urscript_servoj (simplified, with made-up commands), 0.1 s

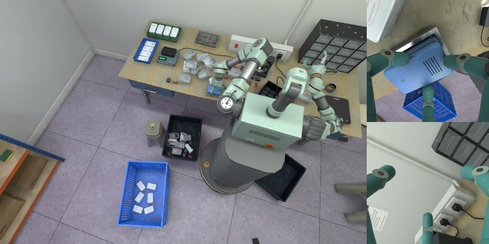R joints 36 41 -30 131 18 -82 -102, 601 -263 329, 100 -4 -2, -2 5 -100, 100, tips 0 -58 147, 50 29 146, -51 29 147. L joints 111 -19 140 130 -61 -54 1, 360 303 64, 3 -2 -100, 10 -99 3, 54, tips 0 32 139, 33 -18 139, -32 -18 139. Torso joints 357. Base. Camera -489 249 1275, 38 16 -91, 32 -95 -2
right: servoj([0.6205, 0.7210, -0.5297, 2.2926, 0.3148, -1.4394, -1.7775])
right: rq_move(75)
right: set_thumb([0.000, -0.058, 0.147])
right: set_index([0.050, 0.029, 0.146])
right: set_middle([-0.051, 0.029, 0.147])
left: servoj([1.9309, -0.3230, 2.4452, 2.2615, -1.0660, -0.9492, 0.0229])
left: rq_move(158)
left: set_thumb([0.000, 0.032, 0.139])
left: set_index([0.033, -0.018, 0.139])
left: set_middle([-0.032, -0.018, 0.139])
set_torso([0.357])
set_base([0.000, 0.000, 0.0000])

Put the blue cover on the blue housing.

right: set_index([0.050, 0.029, 0.147])
left: servoj([1.9216, -0.3215, 2.4482, 2.2576, -1.0537, -0.9482, 0.0166])
left: rq_move(185)
left: set_thumb([0.000, 0.027, 0.137])
left: set_index([0.011, -0.012, 0.130])
left: set_middle([-0.012, -0.013, 0.131])
